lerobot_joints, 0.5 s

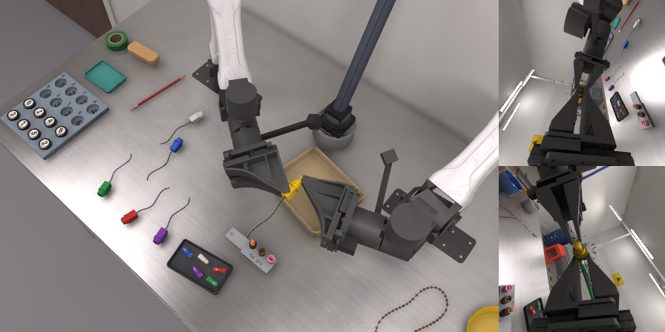R joints 52 1 147 -64 89 101, 299 78 1031, 60 79 12, 9 -21 97, 15. L joints 8 -31 153 -25 25 88, 263 98 1036, 29 -95 -5, -10 2 -99, 8. Camera 612 280 1739, -37 -34 -86, -66 75 -1
{"right_j1.pos": 51.8, "right_j2.pos": 0.6, "right_j3.pos": 147.1, "right_j4.pos": -64.3, "right_j5.pos": 89.1, "right_j6.pos": 101.2, "right_grip.pos": 20, "left_j1.pos": 7.6, "left_j2.pos": -30.8, "left_j3.pos": 153.4, "left_j4.pos": -25.2, "left_j5.pos": 24.9, "left_j6.pos": 88.5, "left_grip.pos": 11}

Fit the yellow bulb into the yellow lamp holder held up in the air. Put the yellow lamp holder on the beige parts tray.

{"right_j1.pos": 51.9, "right_j2.pos": 0.6, "right_j3.pos": 147.1, "right_j4.pos": -63.2, "right_j5.pos": 89.6, "right_j6.pos": 101.1, "right_grip.pos": 14, "left_j1.pos": 7.3, "left_j2.pos": -29.9, "left_j3.pos": 153.4, "left_j4.pos": -25.0, "left_j5.pos": 24.4, "left_j6.pos": 88.5, "left_grip.pos": 7}
